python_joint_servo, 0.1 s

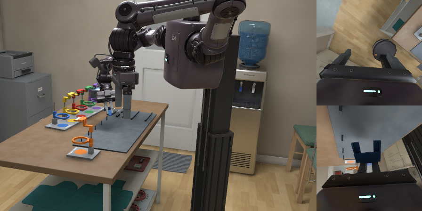R joints 11 86 -45 96 -54 37 12, 331 -346 107, -2 70 -72, -99 6 9, 13. L joints -17 127 17 111 -72 31 128, 423 374 352, 0 0 -100, 0 -100 0, 110. Torso joints 817. Base. Camera 643 1362 661, -31 -91 -28, -95 31 5
right.servo_j([0.200, 1.505, -0.780, 1.675, -0.939, 0.650, 0.216])
right.gripper.move(0.013)
left.servo_j([-0.297, 2.224, 0.296, 1.942, -1.254, 0.547, 2.229])
left.gripper.move(0.110)
torso.move(0.817)
base.move(0.000, 0.000, 0.000)

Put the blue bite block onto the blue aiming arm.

right.servo_j([0.189, 1.571, -0.752, 1.715, -0.824, 0.638, 0.500])
right.gripper.move(0.000)
left.servo_j([-0.296, 2.224, 0.296, 1.943, -1.255, 0.547, 2.229])
